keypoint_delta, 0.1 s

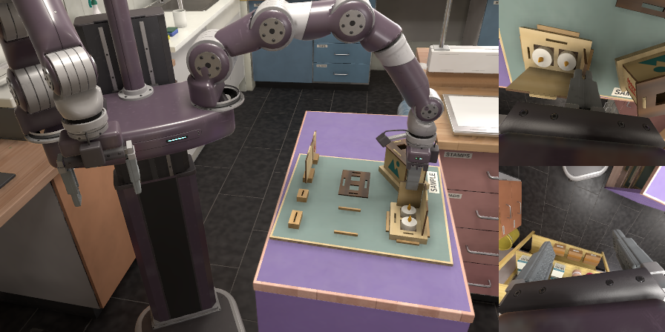R -284 440 619, 0 100 0, 96 0 28, 94. L 377 670 901, -1 100 0, 28 0 96, 3. Base. Camera 773, -4 55 84, 100 7 0

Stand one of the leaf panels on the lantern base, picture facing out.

R499500500 L498515500498500495501500504 B500500500
